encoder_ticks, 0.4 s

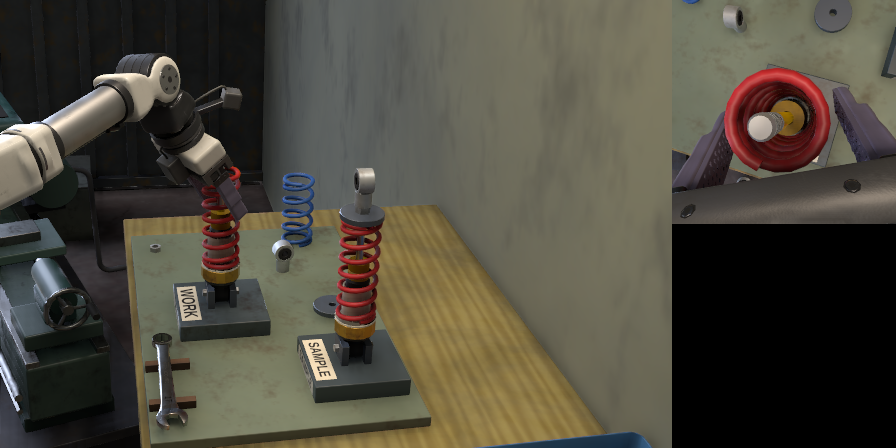R joints 73 96 -75 131 -88 70 25, 676 23 207, 41 29 -87, 58 -81 0, 74. Torso joints 671. Base. Camera 709 -1298 798, 9 90 -43, 100 -8 5
2882,3142,1191,3541,1044,2840,2336,74,671,0,0,2048

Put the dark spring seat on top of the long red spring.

2869,3151,1202,3527,1061,2849,2330,75,671,0,0,2048
